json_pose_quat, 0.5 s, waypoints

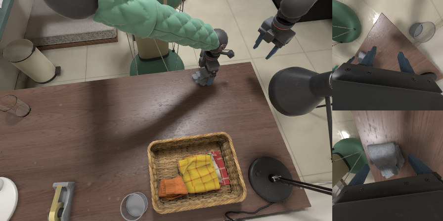R 539 173 39, 0 0 -100, 100 3 0, 109. L 579 384 182, 0 0 -100, 93 37 0, 60. Base. Camera 989 -123 740, -39 8 -92, 22 97 -1
{"right": {"position": [0.539, 0.173, 0.039], "rotation": [0.001, 0.696, 0.718, -0.001], "gripper": 0.109}, "left": {"position": [0.579, 0.384, 0.182], "rotation": [0.001, 0.560, 0.829, -0.001], "gripper": 0.060}, "base": [0.000, 0.000, 0.000]}

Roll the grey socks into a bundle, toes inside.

{"right": {"position": [0.540, 0.172, 0.015], "rotation": [0.002, 0.696, 0.718, 0.000]}, "left": {"rotation": [0.001, 0.560, 0.829, 0.000]}}
